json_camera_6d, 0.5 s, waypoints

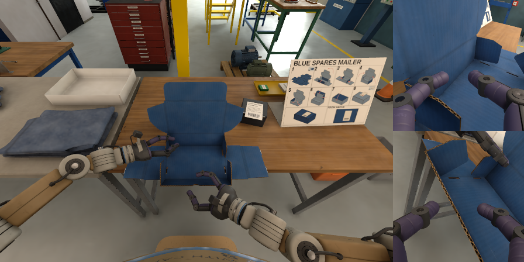R -4 178 522, -72 -21 67, 46 -86 23, 46, tips 0 -32 146, 0 31 147. L -89 44 600, 87 -21 45, 49 52 -70, 23, tips 0 20 146, 0 -20 147. Base. Head 0 49. Camera 566, 0 -66 -75
{"right": {"position": [-0.004, 0.178, 0.522], "rotation": [-0.528, -0.466, -0.710, 0.457, -0.860, 0.225], "gripper": 0.046, "thumb": [0.000, -0.032, 0.146], "index": [0.000, 0.031, 0.147]}, "left": {"position": [-0.089, 0.044, 0.600], "rotation": [0.088, -0.825, -0.558, 0.492, 0.524, -0.695], "gripper": 0.023, "thumb": [0.000, 0.020, 0.146], "index": [0.000, -0.020, 0.147]}, "base": [0.000, 0.000, 0.000], "head": [0.001, 0.851]}

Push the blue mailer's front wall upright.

{"right": {"position": [-0.054, 0.140, 0.538], "rotation": [-0.589, -0.442, -0.677, 0.423, -0.882, 0.209], "gripper": 0.046, "thumb": [0.000, -0.031, 0.146], "index": [0.000, 0.031, 0.147]}, "left": {"position": [-0.091, 0.050, 0.607], "rotation": [0.083, -0.839, -0.538, 0.489, 0.504, -0.712], "gripper": 0.032, "thumb": [0.000, 0.020, 0.146], "index": [0.000, -0.029, 0.148]}, "base": [0.000, 0.000, 0.000], "head": [0.000, 0.851]}
